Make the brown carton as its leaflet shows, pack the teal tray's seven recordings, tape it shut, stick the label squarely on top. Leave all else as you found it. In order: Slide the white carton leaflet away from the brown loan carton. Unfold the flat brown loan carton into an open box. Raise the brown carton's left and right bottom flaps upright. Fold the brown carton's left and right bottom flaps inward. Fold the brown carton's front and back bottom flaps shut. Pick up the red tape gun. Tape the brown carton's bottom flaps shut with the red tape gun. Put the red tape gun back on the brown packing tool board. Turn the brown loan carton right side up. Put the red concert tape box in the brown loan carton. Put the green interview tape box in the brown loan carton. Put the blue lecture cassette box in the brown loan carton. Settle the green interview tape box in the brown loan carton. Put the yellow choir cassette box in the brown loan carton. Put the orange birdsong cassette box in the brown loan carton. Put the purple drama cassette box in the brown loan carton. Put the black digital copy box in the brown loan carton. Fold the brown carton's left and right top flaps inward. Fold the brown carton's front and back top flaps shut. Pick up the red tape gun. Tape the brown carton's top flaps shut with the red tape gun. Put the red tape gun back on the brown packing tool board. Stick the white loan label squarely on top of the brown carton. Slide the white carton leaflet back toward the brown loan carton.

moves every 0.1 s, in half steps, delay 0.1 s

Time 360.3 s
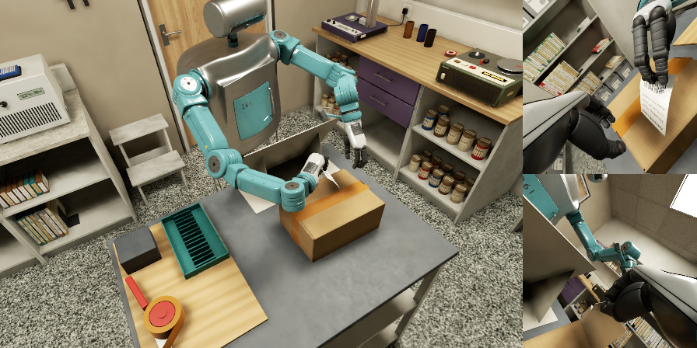C544 R537688446540574555536433565000t515543623i521552625m504550623e459676446 L566692459500600500465500594036t515479625i521428625m504428626e569663551

R498504501489488493500
hold
hold
hold
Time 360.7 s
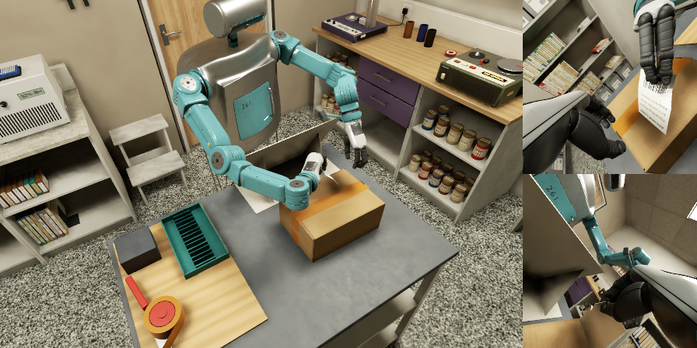C544 R536689446540576552526436573000t515543623i521552625m504550623e462673446 L566692459500600500465500594036t515479625i521428625m504428626e569663551

R499508498 L493506496
R495520497499500498500 L483514493
R488526493502500493500 L480520489
R480526489505500490500i499491496m500499500 L480520489
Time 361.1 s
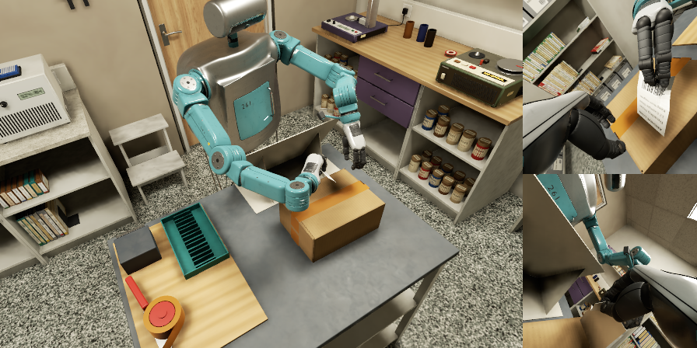C544 R536690446540576552525436573000t515543623i521552625m504550623e461673446 L564693458500600500465500594036t515479625i521428625m504428626e568663551

R475528487505500490500 L480518489
R476530489505500490500 L480518489
R480532489505500490500 L480518489
R484532490505500490500 L481516491
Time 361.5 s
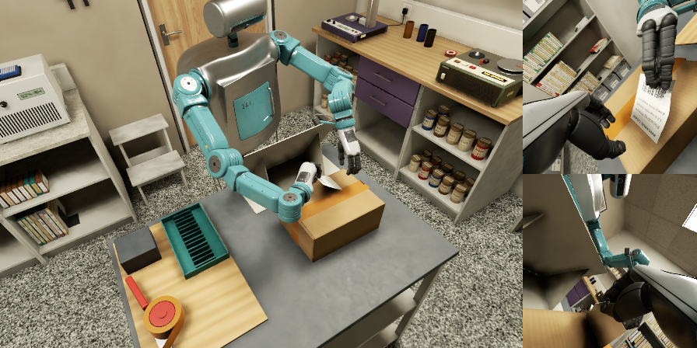C544 R532696444545571555521432571000t515543623i521552625m504551624e458677447 L560697456500600500465500594036t515479625i521428625m504428626e566665549

R490522495504500493500 L488510495
L495504497
hold
L500500500
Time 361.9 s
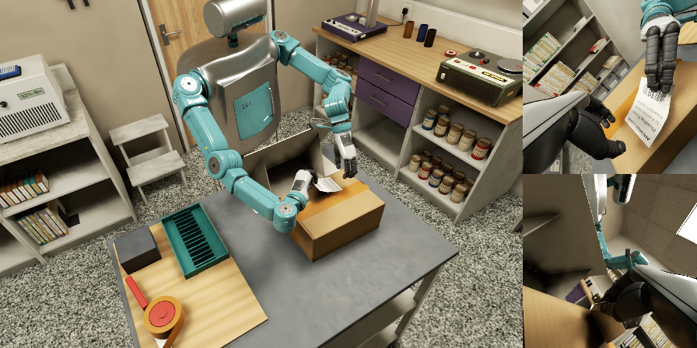C544 R530700443549566557517429568000t515543623i521552625m504551624e458678447 L558699455500600500465500594036t515479625i521428625m504428626e564667547

hold
hold
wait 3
L468522483
L442544467
